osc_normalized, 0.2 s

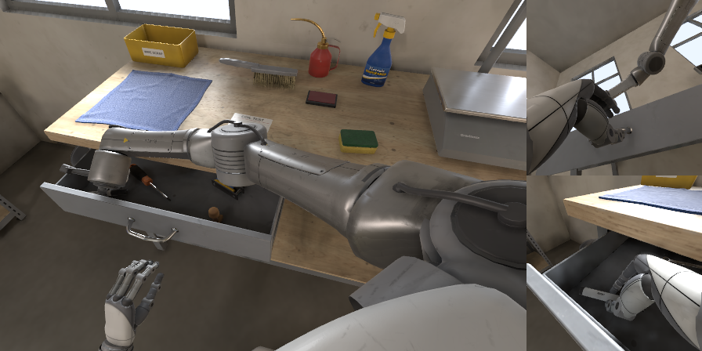R 777 123 31, 13 50 -86, 88 -46 -13, 5, tips 16 35 133, 17 64 135, 7 49 68, -11 47 60. L 445 61 53, 62 -77 -14, -24 -2 -97, 32, tips 15 -26 134, 25 -75 135, 6 -75 135, -11 -75 131. Camera 122 -38 668, 56 -33 -76, -51 -86 0

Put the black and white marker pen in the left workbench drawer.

[0.005, -0.005, -0.064, 0.000, 0.000, 0.000, 1.00, 0.000, 0.000, 0.000, 0.000, 0.000, 0.000, 0.000, 0.000, 0.000, 0.000, 0.000, 0.000, 0.000, 0.000, 0.000, 0.000, 0.000, 0.000, 0.37, 0.000, 0.000, 0.000, 0.000, 0.000, 0.000, 0.000, 0.000, 0.000, 0.000, 0.000, 0.000]
